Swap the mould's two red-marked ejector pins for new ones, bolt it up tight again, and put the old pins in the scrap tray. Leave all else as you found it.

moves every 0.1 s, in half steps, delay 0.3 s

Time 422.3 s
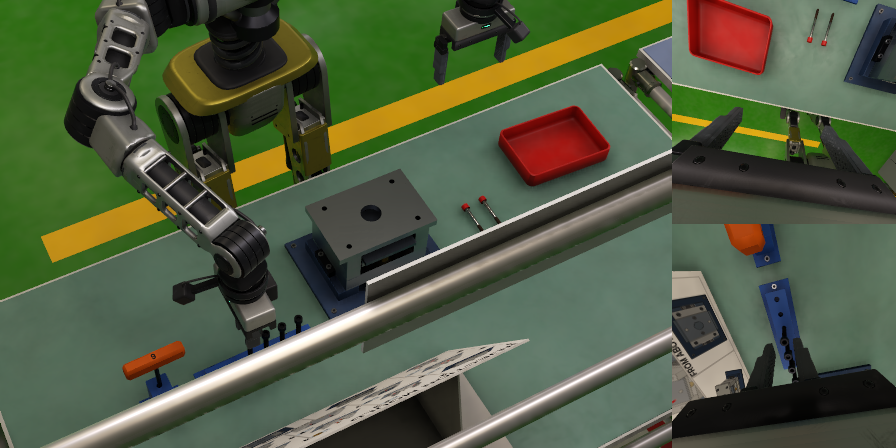C553 R469838450500600500454500589026e418771500 L558815568500600500412500453110e584766635

R500522500
R500528500
R500526500
R499516502
R499508502
hold
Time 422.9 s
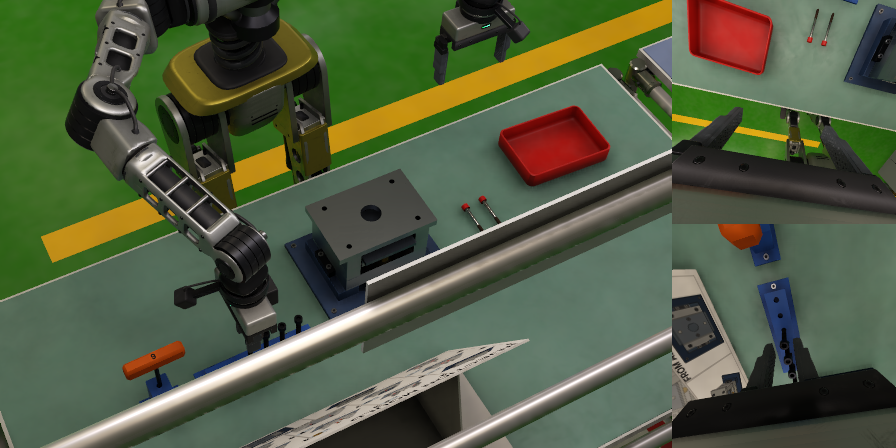C553 R469842450500600500453500588026e418772500 L558815568500600500412500453110e584766635

hold
R500500500498500499474
hold
hold
hold
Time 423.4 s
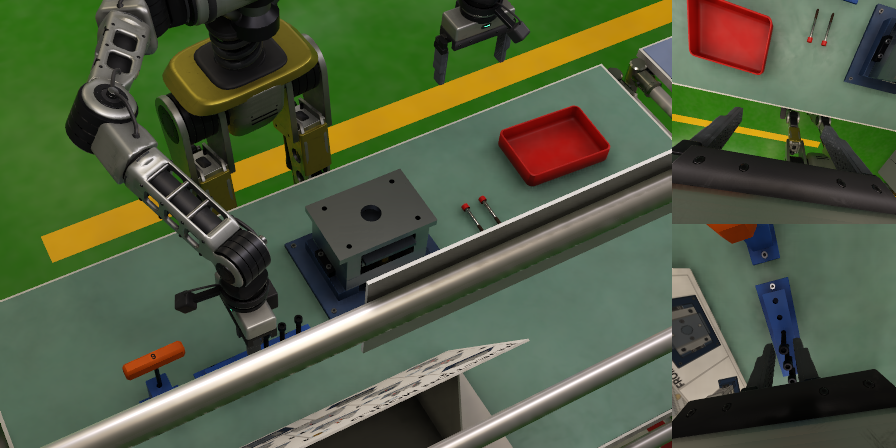C553 R469844451500600500453500588026e418773499 L558815568500600500412500453110e584766635

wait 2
R500488500500480500500
R500476500500456500500
R501464498500432500500
R500460500502414501500
R500448500500404500500e499480504
